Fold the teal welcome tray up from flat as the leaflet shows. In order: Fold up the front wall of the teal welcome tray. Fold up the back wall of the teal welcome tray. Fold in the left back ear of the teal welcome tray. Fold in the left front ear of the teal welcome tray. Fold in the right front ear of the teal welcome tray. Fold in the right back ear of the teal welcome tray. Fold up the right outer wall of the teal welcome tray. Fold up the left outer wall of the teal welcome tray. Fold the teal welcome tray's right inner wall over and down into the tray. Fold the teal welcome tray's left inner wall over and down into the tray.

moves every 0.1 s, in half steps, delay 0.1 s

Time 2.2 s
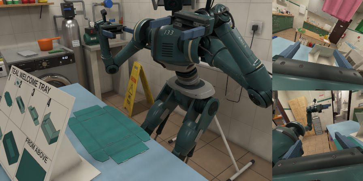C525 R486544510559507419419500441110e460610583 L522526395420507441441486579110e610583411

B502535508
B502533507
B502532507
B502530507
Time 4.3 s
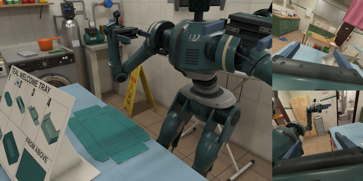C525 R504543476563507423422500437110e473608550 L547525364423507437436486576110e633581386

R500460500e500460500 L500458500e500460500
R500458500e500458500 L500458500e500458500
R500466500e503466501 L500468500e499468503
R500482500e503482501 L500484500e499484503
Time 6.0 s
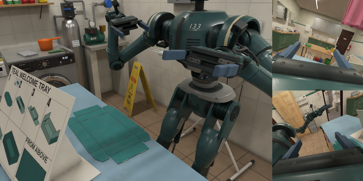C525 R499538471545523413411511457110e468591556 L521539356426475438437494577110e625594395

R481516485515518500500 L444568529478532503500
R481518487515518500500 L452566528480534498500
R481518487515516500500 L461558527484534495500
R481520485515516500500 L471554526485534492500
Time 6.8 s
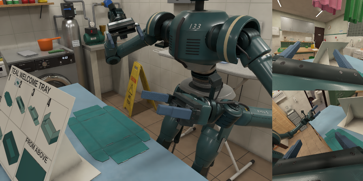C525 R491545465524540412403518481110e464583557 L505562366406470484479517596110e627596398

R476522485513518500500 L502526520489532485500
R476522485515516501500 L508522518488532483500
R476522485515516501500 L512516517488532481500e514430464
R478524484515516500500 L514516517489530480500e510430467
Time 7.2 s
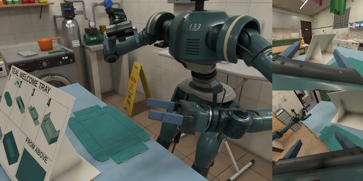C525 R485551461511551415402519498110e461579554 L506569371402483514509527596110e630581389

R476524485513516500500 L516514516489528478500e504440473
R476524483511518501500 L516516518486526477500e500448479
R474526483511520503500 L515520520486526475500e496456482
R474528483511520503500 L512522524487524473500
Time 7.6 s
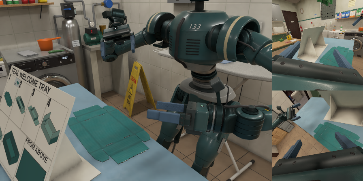C525 R480556457500559419403518513110e460578550 L510573375406502534533531589110e630569384

R473532481511518503500 L510526524488522470500
R471532482509518503500 L502530527488520470500
R471534482509520503500 L496534533486520471500
R469536483511520503500 L486536540486518469500
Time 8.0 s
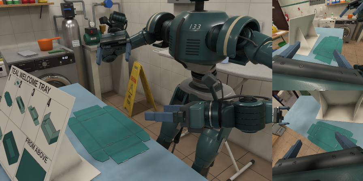C525 R473563453488565425405515528110e459578546 L511579380416525548554529579110e626566381

R469538483511518503500 L478534543488516468500
R469540481509518503500 L471530547489514466500
R469540481509520503500 L466528551489510466500
R466542479509520503500 L461524555489508466500
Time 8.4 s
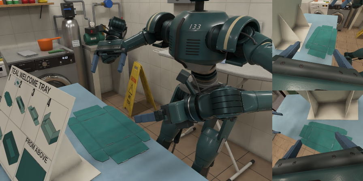C525 R467570449478569432409511540110e460578543 L507586388429546553567522571110e618568378

R464542480509518503500 L458520553488504464500
R465544482511518503500 L462514550486498464500
R464544480511520503500 L463510548487494466500
R464544480509520503500 L465504543485492467500
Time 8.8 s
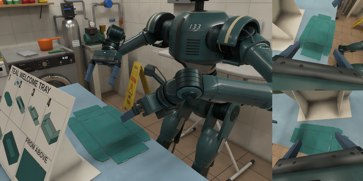C525 R460580445467574441416505554110e460580538 L498590399446568550574509567110e601568376

R466544479509518503500 L470502537486490469500
R479528488 L482500523492492482500
hold
hold
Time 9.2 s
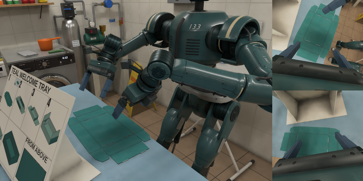C525 R453588440459577451423500564110e462581533 L492591407459582540570500572110e587564376

R501500502500502500500 L500500500500500500500
hold
hold
R479522467502506499493 L505508509500502500491
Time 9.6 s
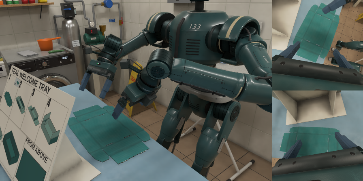C525 R453588441459577451424500565110e462581533 L492591407459582540570500572110e586564376

R459546438501514497486 L510516518497506499483
R454556429503516497500 L512520519497506499500
R456554436503518497489 L512520519499506498486
R462550447501518497500 L511518520499506498500
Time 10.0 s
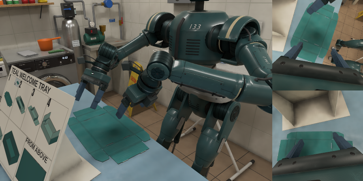C525 R445598429456579457430500572091e465582521 L494594410461583540572500569088e587566376

R466548454501518497491e511486455 L511518520497506499491
R469548464502518499500e506478460 L511518520
R474546473502516499500e505478465 L511518520500504500491
R481546481501512497500e507490475 L511520520499506498500
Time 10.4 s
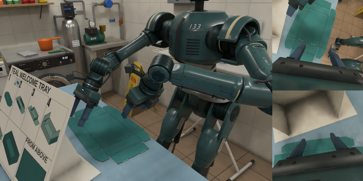C525 R438608419452580465441500580080e467579512 L496598414463583541575500567071e588567376

R483544487499508498500e505494484 L511520520497506499491
R489540493500504500500 L511518520497506499500
R495534497 L511518520499506498492
R500528500 L511520520499506498500
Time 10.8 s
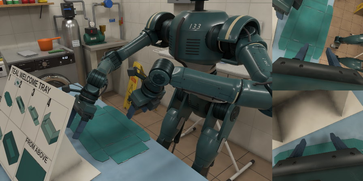C525 R435617417451581468445500583080e469579509 L499602419466584541578500563054e588569377

R500518500 L510518518
R500508500 L508510512500502500500
hold
hold
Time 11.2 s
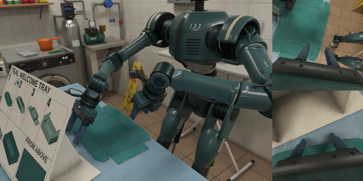C525 R435620417451581467445500583080e469580510 L500605422467585542579500561050e589570377

hold
hold
R518506509508498491500 L492518520497502499500
R537504516515498481500 L485538538
R542506520519498473500 L486544542497504499500
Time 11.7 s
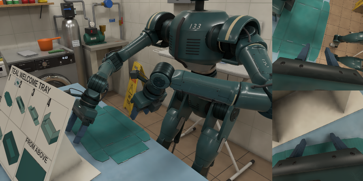C525 R437620418454583469444501583080e469579509 L499608425468585542580500560050e586572378

R538506521521498472500 L490538535497504499500
R537506524522498470500 L492534526497502499500
R538506526523498467500 L493530517497502499500
R538506526522498470500 L495526510
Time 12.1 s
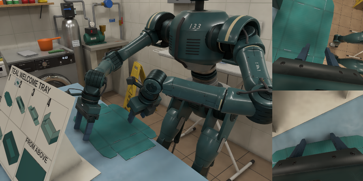C525 R445621422473594481444501583080e470577506 L497616432470586541581500558050e582575380

R537504524520498470500 L497524505
R534504521519498473500 L498520501
R527504519518498477500 L500518500
R516502512 L500520500
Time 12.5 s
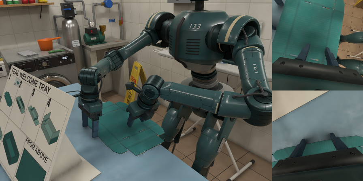C525 R452622427493600495443501582080e471575502 L496621433471587541582500558050e581577381

R506502504503500495500 L500524500
L500518500
L500518500499500498500
hold
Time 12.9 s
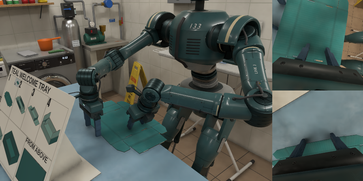C525 R454622428497600497443501582080e471575502 L496623433470586541582501558050e582578381

hold
hold
R496498495502498499500 L500514500494500506500
R495496491503498497500 L500514500488500514500
R496494493 L500514500487500517500
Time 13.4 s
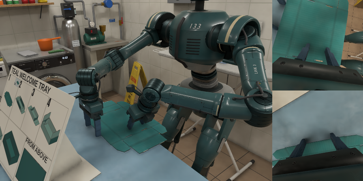C525 R453622428498600498443500582080e472575502 L496623433469586540582503558050e582578381

R500496500 L499514498487500517500
R504498505 L499514498489500512500
R506500506
R506498504 L497514499504500492500
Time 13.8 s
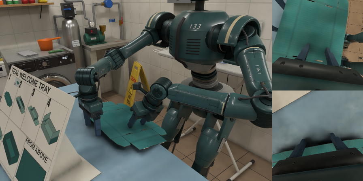C525 R454621428499600499443500582080e472574501 L497623433458585532580519557050e586578381

R506498504 L497514499509500482500
R510498505 L497516499512498477500
R513494506 L497516499514498479500
R520484510 L499514498510500484500
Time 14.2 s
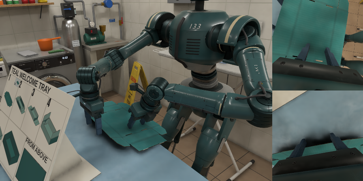C525 R455620428498600498444500583080e471575502 L496623433466586537582508557050e583578381

R528476516 L499514498
R536474520
R538480521
R539490523
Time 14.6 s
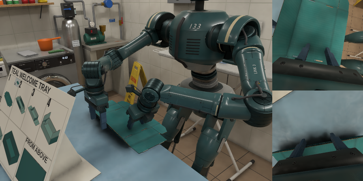C525 R460616432498600499443500582080e469576506 L496623433471586541582500557050e581578381

R535498524e485500526
R530508520e484492522
R522512516500498500487e487490517
R507482508497494505500e486482515
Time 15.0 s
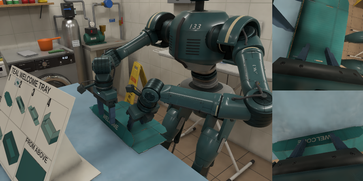C525 R468615437498600498443500582080e466576512 L496623433471586541582500557050e581578381

R496450506493490511476e482470514 L499512498
R514458517488488514500e478472528 L499498498
R542482533488486514481e478484543 L497482497
R567496546488484514500e487504544 L478474497
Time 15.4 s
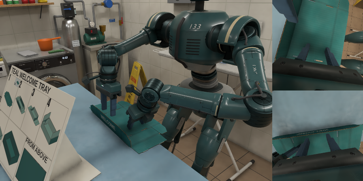C525 R470608440491599492438500578053e462571516 L496623433472587541582500557050e581578381

R580498552488484514483 L460478494
R583504555487486513500 L451494491
R584510553489488510483e497512524 L451510491
R583516549489490510500e499508511 L471530495
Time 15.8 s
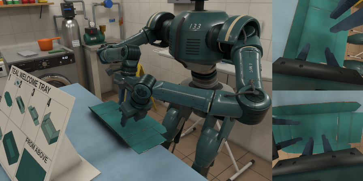C525 R488608452480596480429500570023e460574526 L488619431472587541582500558050e573577383

R582522545489490510481e499498498 L491540499
R569530539490490509500e503502495 L500530500
R550534526490490509500e507516496
R529542512490490507500e509524503
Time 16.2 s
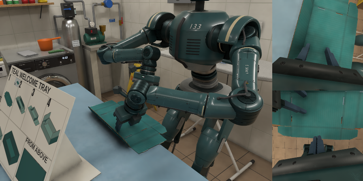C525 R504614461474592470423500564000e461575525 L485623430471586541582500557050e572578384

R511548501491490505500
R503558497493490504500
R501560496493490504500
R501538496495494504500
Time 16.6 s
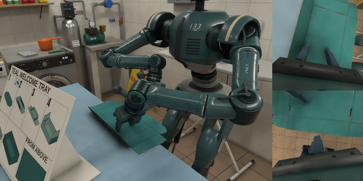C525 R507623462473589463419500559000e462579528 L485623430471586542582500557050e572578384

R499514498
hold
hold
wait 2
R495500497
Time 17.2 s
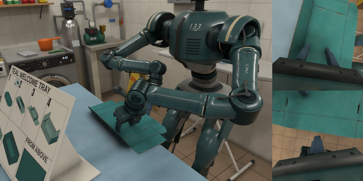C525 R507628462472587460418500557000e463582529 L485623430471586542582500557050e572578384

hold
hold
hold
R487500494498490501500
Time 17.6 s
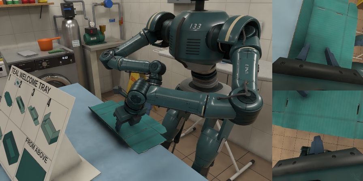C525 R506628461472587460418500557000e463582530 L485623430471586542582500557050e572578384

R475496489498482501500
R480484492498476501500
R492470496498472501500
R490460495498472501500
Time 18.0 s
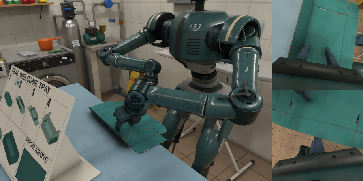C525 R504625460478587455410500545000e460578534 L485623430471586541582500557050e572578384

R484456490496470501500e479450528
R478458484494468502500
R470462480494468500500
R465472478496468499500
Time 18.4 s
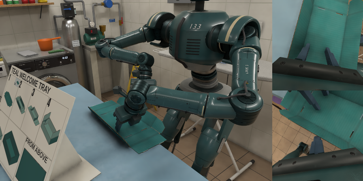C525 R500616457490585448402500520000e455566542 L485623430471586541582500558050e572578384

R463482476496468501500
R462496474494468502500
R465506476494468500500
R469516481494468500500
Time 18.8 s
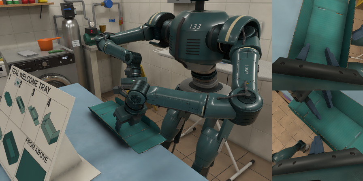C525 R493614453503583445400500495000e455561548 L485623430471586541582500558050e572578384

R475518489494468500500
R492502520497470499500
R503486554500472500500e503468560
R499488576501476502500
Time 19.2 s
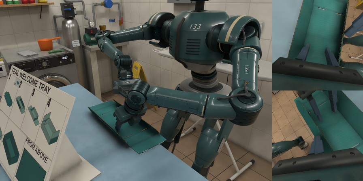C525 R491614457516582445404500472000e455557556 L485623430471586542582500558050e572578384

R490500585503478501500
R480512588504480499500
R476520590504482499500
R478524583502484499500
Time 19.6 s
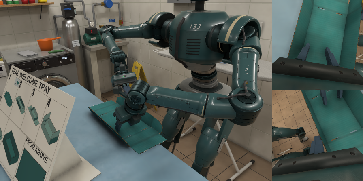C525 R487615475524582449409500458000e460554576 L485623430471586541582500558050e572578384

R483524571502488499500
R490516541
R496506514
hold
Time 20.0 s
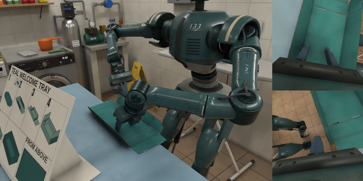C525 R485619485526583450412500453000e465554585 L485623430471586541582500558050e572578384

hold
R497502499500500500500
R492502496
R462504487500498500500
R432502478
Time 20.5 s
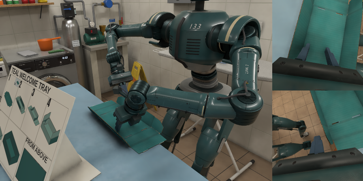C525 R482619484526583450412500453000e465554584 L485623430471586541582500558050e572578384

R436492464500498500500e479492467
R457480453
R480480445
R495486447
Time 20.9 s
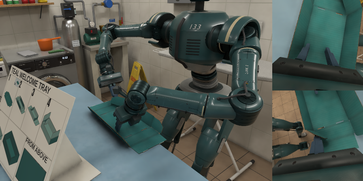C525 R473616476527583451412500452000e461553577 L485623430471586541582500558050e572579384

R509492451
R520498458
R528504468
R532508477
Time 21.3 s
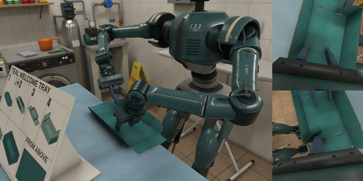C525 R477614466527583451412500452000e457553566 L485623430471586541582500558050e572578384

R528510489
R516508497500498500500
R477502507500492500500
R437496520500486500500
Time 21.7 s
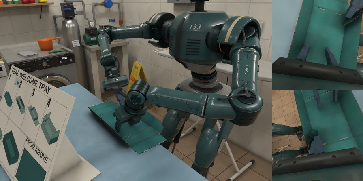C525 R480616465527583451413500450000e456554564 L485623430471586541582500558050e572579384

R416494533
R411496537
R407496526
R401496511
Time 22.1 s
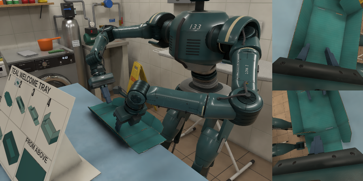C525 R460614472530583452416499446000e458554570 L485623430471586541582500558050e572579384

R401498494e490500468
R403502479e483498447
R421514456e482508430
R444524436503498501500
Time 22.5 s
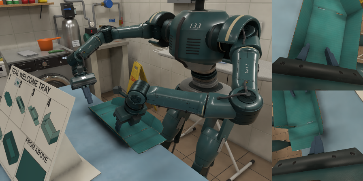C525 R442614469530583452416500446000e456554564 L485623430471586541582500558050e572578384

R478528425503492501500
R508526432500488500500
R530516482498492501500
R545504530
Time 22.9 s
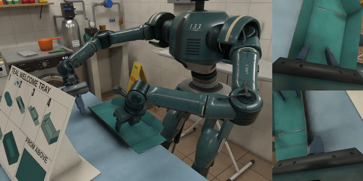C525 R439619455534583455420500441000e454558546 L485623430471586542582500558050e572578384

R553490540500500500500
R556480518
R553480494
R548484480
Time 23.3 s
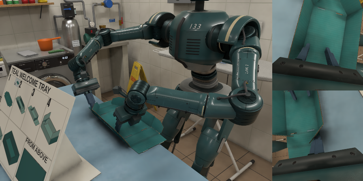C525 R451616461533583455420500440000e455557556 L485623430471586541582500558050e572578384

R541492470
R528498464
R517506461
R508510460
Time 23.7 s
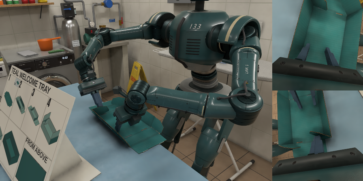C525 R459614454534583455420500440000e454556551 L485623430471586541582500558050e572578384

R500510466500500500500e497502465
R496508480500502500500e498496482
R497500518497510499500
R502488552497518499500
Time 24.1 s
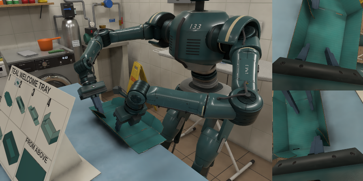C525 R459616449533583454419500441000e454556546 L485623430471586542582500558050e572578384

R503454556501526502500
R508426537505530503514 L504514499497500499486
R522442510507526502510 L507480496
R536480486509520501520 L508444485498502501475
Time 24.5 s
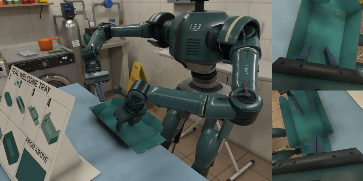C525 R462604460521584450408500460009e455548561 L486622430472587541582500558036e572578384

R542494474509518501500 L499424458
R545498469507520502529 L492436431503504501480
R547518451505524503500 L477458411506502504500
R547540437501528502527e493498418 L464480402508502506489
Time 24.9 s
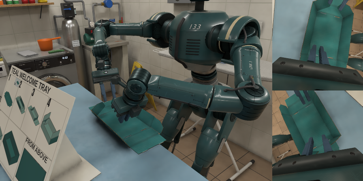C525 R470604454514587452404500473033e454545556 L485609419471586542583500556006e573572381

R536564448500528500500 L462504401508502504500
R519574473500524500513 L467524410503504503500
R506568492499514498500 L487558441501502502500
R502550499 L507582475
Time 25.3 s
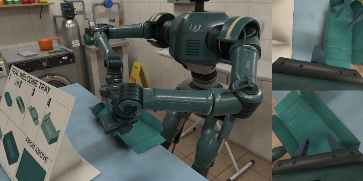C525 R476619444505587450400500491059e453550541 L478613398469583547584500554000e569572383

R500528500 L512564492
R501520502
hold
hold
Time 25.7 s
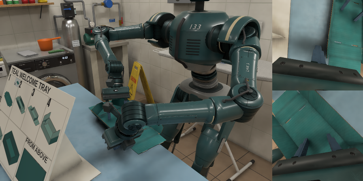C525 R476620444504586449400499491059e453552541 L480621398469583547584500555000e570575383

hold
hold
L497502499
hold
L497502499
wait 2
L530502509500502500500
L559502521
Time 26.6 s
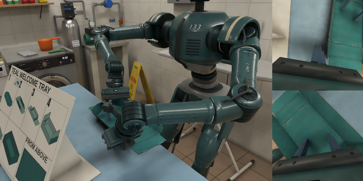C525 R476620444504586449400500491059e453552541 L482621399469583547584501554000e573576383

L557492534
L536480545
L517480551
L500486552
